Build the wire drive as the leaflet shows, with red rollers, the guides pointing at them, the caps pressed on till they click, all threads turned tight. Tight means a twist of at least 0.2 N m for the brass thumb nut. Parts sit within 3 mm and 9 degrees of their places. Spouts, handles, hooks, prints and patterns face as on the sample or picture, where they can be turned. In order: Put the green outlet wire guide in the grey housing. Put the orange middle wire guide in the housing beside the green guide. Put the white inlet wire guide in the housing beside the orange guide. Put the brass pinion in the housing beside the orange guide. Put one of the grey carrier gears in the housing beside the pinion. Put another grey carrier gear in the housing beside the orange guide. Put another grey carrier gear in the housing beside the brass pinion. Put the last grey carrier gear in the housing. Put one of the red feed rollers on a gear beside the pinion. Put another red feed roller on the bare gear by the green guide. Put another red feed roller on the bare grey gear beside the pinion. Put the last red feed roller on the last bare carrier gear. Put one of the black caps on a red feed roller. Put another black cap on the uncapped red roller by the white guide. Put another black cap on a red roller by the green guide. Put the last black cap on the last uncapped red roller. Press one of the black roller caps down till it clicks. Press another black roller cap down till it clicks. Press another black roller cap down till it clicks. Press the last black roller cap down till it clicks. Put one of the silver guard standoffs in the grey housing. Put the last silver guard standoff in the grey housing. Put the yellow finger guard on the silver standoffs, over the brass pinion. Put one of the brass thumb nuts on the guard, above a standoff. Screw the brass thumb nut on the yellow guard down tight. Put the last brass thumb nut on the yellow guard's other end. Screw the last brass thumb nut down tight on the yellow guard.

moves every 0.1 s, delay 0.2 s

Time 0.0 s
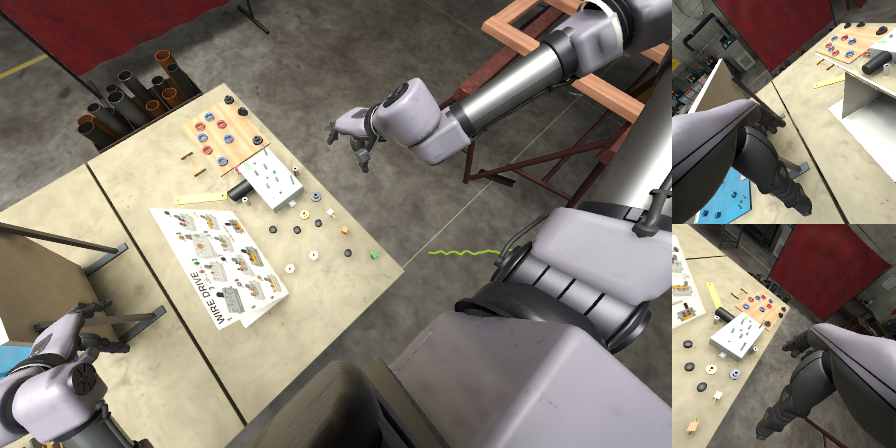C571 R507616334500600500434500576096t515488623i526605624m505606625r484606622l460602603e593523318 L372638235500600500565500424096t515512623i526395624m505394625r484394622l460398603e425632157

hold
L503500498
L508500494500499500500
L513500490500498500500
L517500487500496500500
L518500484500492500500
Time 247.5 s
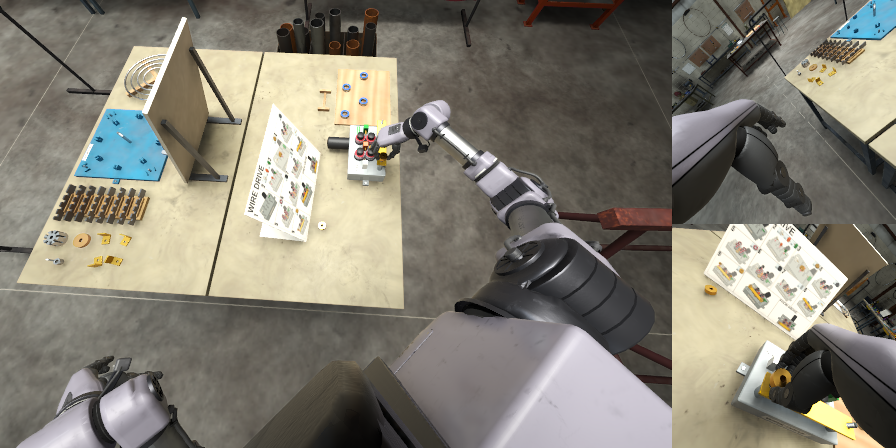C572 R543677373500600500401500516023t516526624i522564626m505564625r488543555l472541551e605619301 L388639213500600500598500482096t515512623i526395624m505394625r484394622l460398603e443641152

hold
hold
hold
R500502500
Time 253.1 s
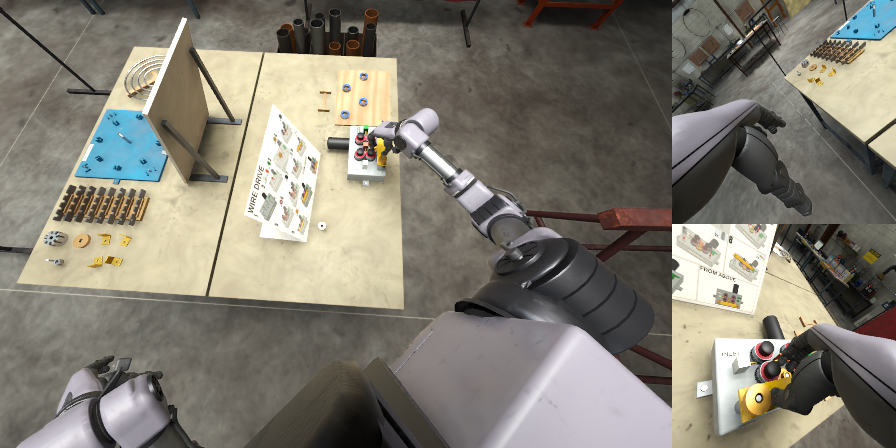C572 R542680382500600500430500571034t513525623i523575625m505575625r489540566l473538559e601628295 L388639213500600500598500482096t515512623i526395624m505394625r484394622l460398603e443641152

R487501481499494500500t504493501
R480501489499495501500t506498500
R476500500500495501500t505501500
R478500509500495500500t504506500
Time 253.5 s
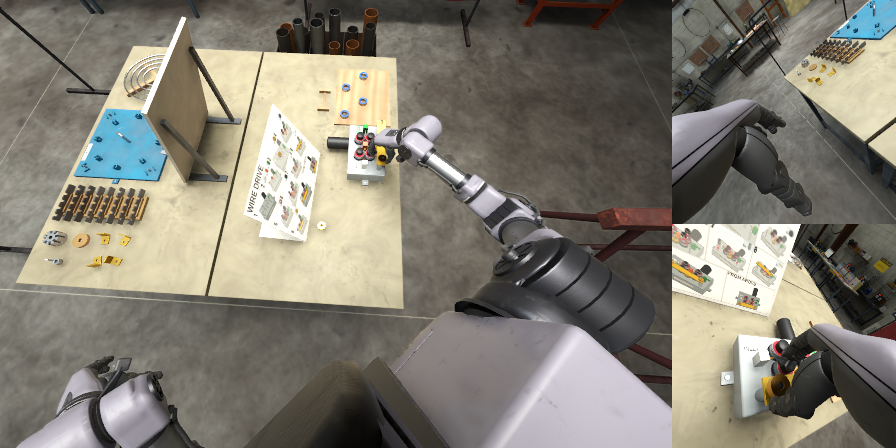C572 R539680374500600499424501565048t513512625i523575625m505575625r489540566l473538559e602628292 L388639213500600500598500482096t515512623i526395624m505394625r484394622l460398603e443641152

R485499518501495500500t502509500
R496499523501495500500t499510499
R510499520501494500500t496508499
R520500513500494500500t494503499
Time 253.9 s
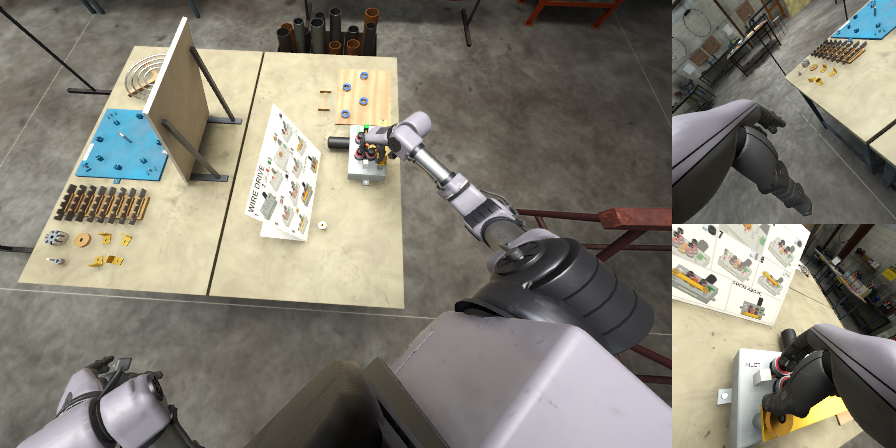C572 R533680380500600499420500559040t520519624i523575625m505575625r489540566l473538559e593631296 L388638213500600500598500482096t515512623i526395624m505394625r484394622l460398603e443641153

R522501500500494500500t495499500
R520501489500495500500t496495501
R513501480500495500500t498493501
R505501476500495500500t501492501
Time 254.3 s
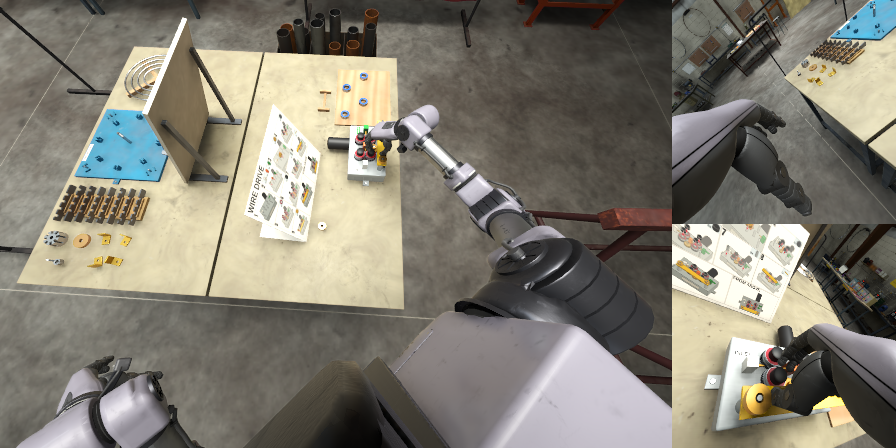C572 R540680381500600500415500553034t512526623i523575625m505575625r489540566l473538559e599626298 L388639213500600500598500482096t515512623i526395624m505394625r484394622l460398603e443641152

R496501478499494500500t504494501
R489501485499495500500t505498501
R485499493500495500500t504500500
R483499497500495500500t502502500
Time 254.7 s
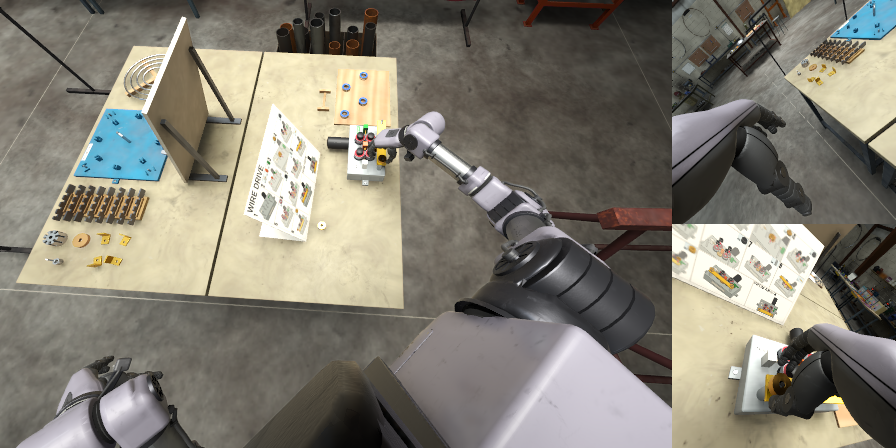C572 R540680373500600499411501546044t514516625i523575625m505575625r489540566l473538559e605624295 L388639213500600500598500482096t515512623i526395624m505394625r484394622l460398603e443641152

R482500501500494501500
R483500505500494500500t500505500
R487499510500495500500t500506500
R490500515500495500500t499504499
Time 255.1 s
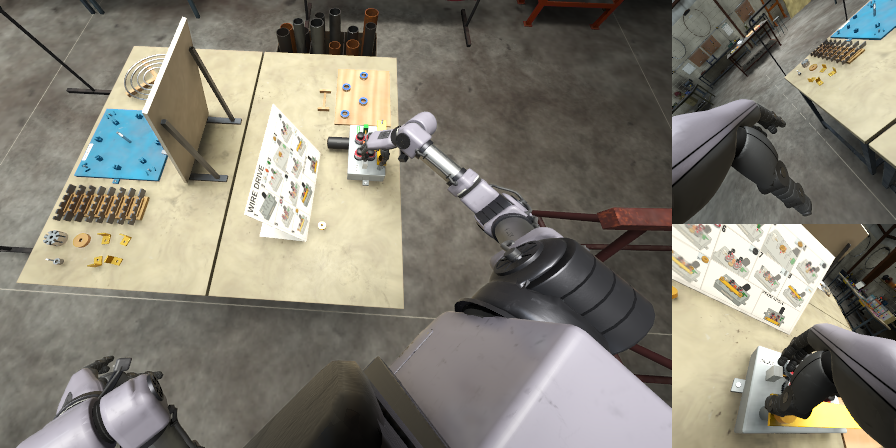C572 R533680373500600500408500539044t516516625i523575625m505575625r489540566l473538559e598629296 L388639213500600500598500482096t515512623i526395624m505394625r484394622l460398603e443641153

R498500517500495500500t498503499
R504500517500495500500t499500500
R511500514500495500500t499499500
R514500510500495500500t500498500
